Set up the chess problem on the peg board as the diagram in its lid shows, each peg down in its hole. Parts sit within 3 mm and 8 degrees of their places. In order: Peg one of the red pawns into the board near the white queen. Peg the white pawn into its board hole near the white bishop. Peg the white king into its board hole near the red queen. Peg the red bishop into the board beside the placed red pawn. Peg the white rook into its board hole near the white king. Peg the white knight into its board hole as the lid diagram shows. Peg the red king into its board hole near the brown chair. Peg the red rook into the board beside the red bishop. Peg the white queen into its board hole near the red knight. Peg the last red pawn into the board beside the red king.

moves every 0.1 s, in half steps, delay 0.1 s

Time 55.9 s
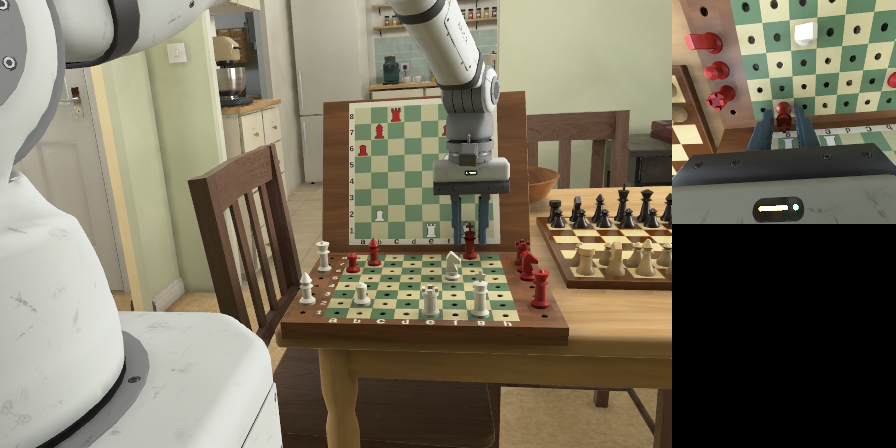C516 R549570455500600500401500517027e505468386

R500460500
R500444497
R510442493
R523456484
R548478471
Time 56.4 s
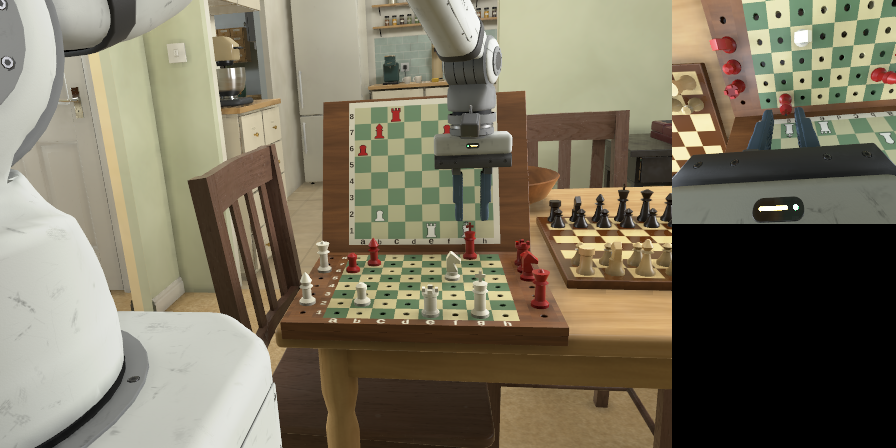C516 R551559454500600500401500517027e505460383

R567494460
R570506457
R559510463
R537508476
R517504490
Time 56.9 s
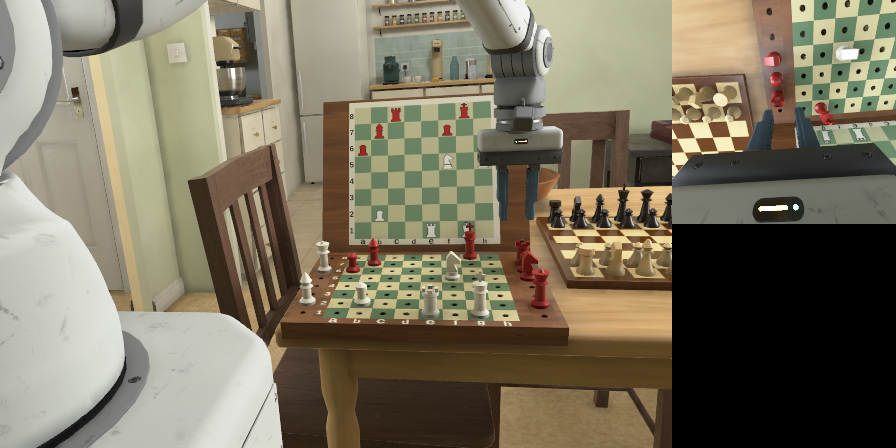C516 R566560445500600500401500517027e513462379

hold
R500500500
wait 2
R499512498
R499526498
R499542498
